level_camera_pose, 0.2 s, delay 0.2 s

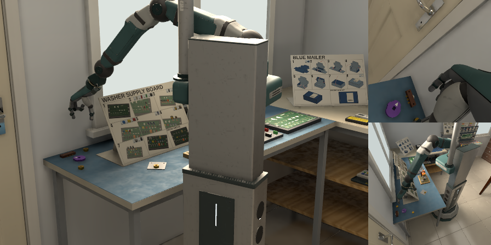R -419 649 2113, 4 99 11, -96 1 28, 43, tips 15 7 125, 15 86 125, 6 44 74. Base. Camera 1625, 0 31 95, 100 1 0
R395662778504599511404501528043t500500500i500500500m500500500 B500500500

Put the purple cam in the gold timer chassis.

R391679780497592540400500492043
